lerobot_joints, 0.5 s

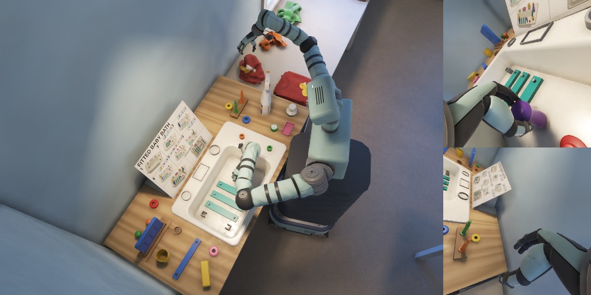R joints 56 86 -7 89 131 -110 30, 497 -424 393, 0 0 -100, 91 42 0, 50, tips 12 8 105, 18 71 106, 3 71 105. L joints 77 44 -82 117 113 -146 -153, 429 158 72, -2 0 -100, -48 -88 1, 36, tips 12 -15 104, 18 -64 106, 3 -63 105. Torso joints 226. Base. Camera 252 766 1597, 18 -44 -88, -97 -24 -8
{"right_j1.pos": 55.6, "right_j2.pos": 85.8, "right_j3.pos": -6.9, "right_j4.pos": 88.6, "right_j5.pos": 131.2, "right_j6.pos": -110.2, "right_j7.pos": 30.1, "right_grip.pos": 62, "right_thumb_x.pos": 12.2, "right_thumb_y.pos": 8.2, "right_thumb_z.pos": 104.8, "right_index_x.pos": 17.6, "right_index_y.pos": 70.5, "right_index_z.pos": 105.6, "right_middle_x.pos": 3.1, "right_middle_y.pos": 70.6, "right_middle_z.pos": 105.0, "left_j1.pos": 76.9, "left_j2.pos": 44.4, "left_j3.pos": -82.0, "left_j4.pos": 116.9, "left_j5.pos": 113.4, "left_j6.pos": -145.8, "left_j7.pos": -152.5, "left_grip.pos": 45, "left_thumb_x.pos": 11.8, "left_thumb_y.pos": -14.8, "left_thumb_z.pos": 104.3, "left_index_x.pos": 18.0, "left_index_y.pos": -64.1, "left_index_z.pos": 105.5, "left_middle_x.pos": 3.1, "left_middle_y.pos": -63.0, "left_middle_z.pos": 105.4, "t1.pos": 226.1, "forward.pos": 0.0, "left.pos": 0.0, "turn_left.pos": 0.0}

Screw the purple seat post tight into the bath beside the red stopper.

{"right_j1.pos": 55.7, "right_j2.pos": 85.7, "right_j3.pos": -7.0, "right_j4.pos": 88.6, "right_j5.pos": 131.1, "right_j6.pos": -110.2, "right_j7.pos": 30.1, "right_grip.pos": 62, "right_thumb_x.pos": 12.2, "right_thumb_y.pos": 8.3, "right_thumb_z.pos": 104.8, "right_index_x.pos": 17.6, "right_index_y.pos": 71.4, "right_index_z.pos": 105.6, "right_middle_x.pos": 3.1, "right_middle_y.pos": 70.7, "right_middle_z.pos": 104.9, "left_j1.pos": 74.1, "left_j2.pos": 45.5, "left_j3.pos": -79.9, "left_j4.pos": 119.7, "left_j5.pos": 108.3, "left_j6.pos": -146.6, "left_j7.pos": -157.9, "left_grip.pos": 56, "left_thumb_x.pos": 10.7, "left_thumb_y.pos": -10.7, "left_thumb_z.pos": 104.4, "left_index_x.pos": 18.0, "left_index_y.pos": -67.9, "left_index_z.pos": 105.5, "left_middle_x.pos": 3.0, "left_middle_y.pos": -67.0, "left_middle_z.pos": 105.3, "t1.pos": 226.1, "forward.pos": 0.0, "left.pos": 0.0, "turn_left.pos": 0.0}
